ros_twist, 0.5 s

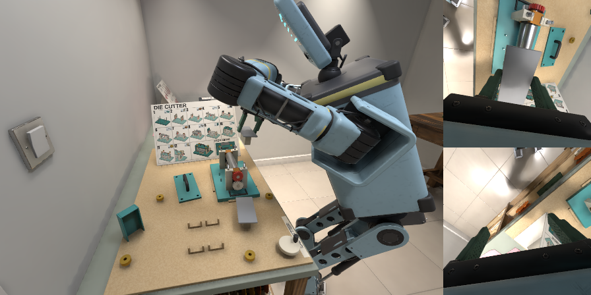R 382 -203 1041, 0 0 -100, 0 100 0, 110. L 379 59 1054, 33 20 -92, 80 47 39, 54. Base. Camera 188 816 1359, 33 -84 -43, -93 -36 -3

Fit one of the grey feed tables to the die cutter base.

right_twist: {linear: {x: 0.000, y: 0.000, z: 0.000}, angular: {x: 0.00, y: 0.00, z: 0.00}}
right_gripper: {position: 0.110}
left_twist: {linear: {x: -0.009, y: -0.023, z: -0.210}, angular: {x: 0.00, y: -0.01, z: -0.01}}
left_gripper: {position: 0.042}
cmd_vel: {linear: {x: 0.000, y: 0.000}, angular: {z: 0.000}}
